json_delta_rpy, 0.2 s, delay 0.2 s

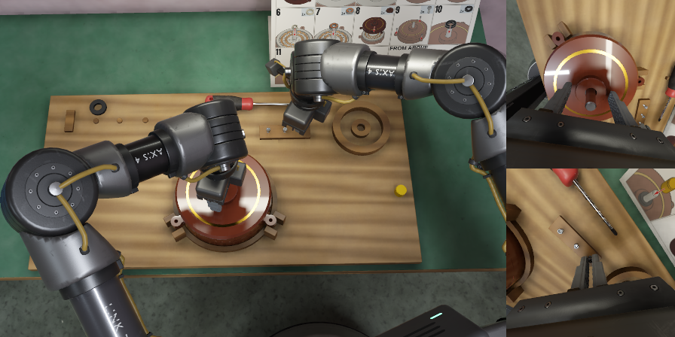R 600 -66 55, 0 0 -100, 71 -70 0, 8. L 495 129 107, 0 0 -100, 85 -52 0, 68. Base. Camera 143 167 1088, 35 -10 -93, -27 -96 0

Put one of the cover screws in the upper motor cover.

{"right": {"position": {"x": -21.6, "y": 14.7, "z": 18.3}, "grip": 0.00}, "left": {"position": {"x": 15.2, "y": 8.8, "z": 22.7}, "rotation": {"roll": 0.0, "pitch": -0.1, "yaw": 2.8}}}
